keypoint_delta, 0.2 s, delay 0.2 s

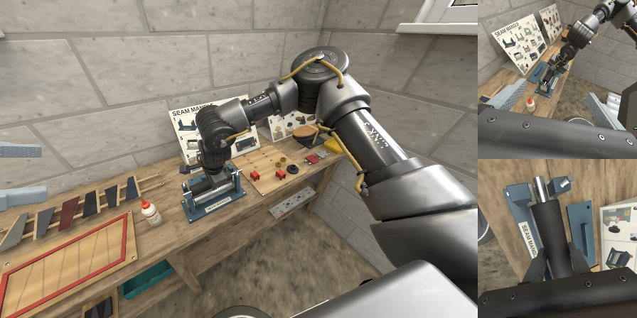R -102 452 399, -18 94 29, -50 -34 80, 39. L -297 160 164, 60 51 62, 71 3 -71, 110. Base. Head -17 40. Camera 1377, 0 65 76, 100 0 0

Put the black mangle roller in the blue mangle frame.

R500515499496496508505502492 L500500499 B500500500 E499501
